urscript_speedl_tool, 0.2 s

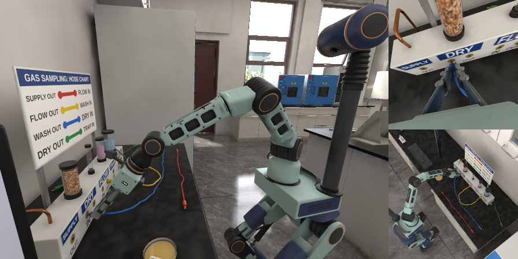R -293 395 495, -63 77 -7, -12 -1 99, 14. Base. Camera 456, 0 25 97, 100 -2 0

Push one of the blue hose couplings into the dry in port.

speedl(in_tool([0.028, 0.001, 0.016, -0.01, 0.04, 0.04]), a=5)
rq_move(255)
set_base([0.000, 0.000, 0.00])
